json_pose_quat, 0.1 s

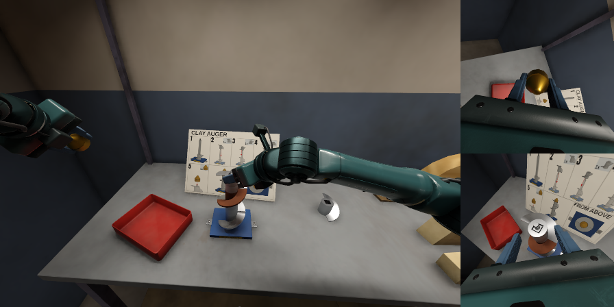R 476 1 1134, 59 49 -64, 64 -77 -1, 68. L 462 423 1235, 70 25 -66, 67 -54 51, 40. Base. Camera 120 5 1410, 87 4 -50, 5 -100 0
{"right": {"position": [0.476, 0.001, 1.134], "rotation": [0.146, -0.853, -0.305, -0.397], "gripper": 0.068}, "left": {"position": [0.462, 0.423, 1.235], "rotation": [0.080, 0.780, 0.473, 0.402], "gripper": 0.040}, "base": [0.000, 0.000, 0.000]}

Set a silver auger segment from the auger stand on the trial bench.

{"right": {"position": [0.493, 0.013, 1.111]}, "left": {"position": [0.462, 0.423, 1.236], "gripper": 0.030}}
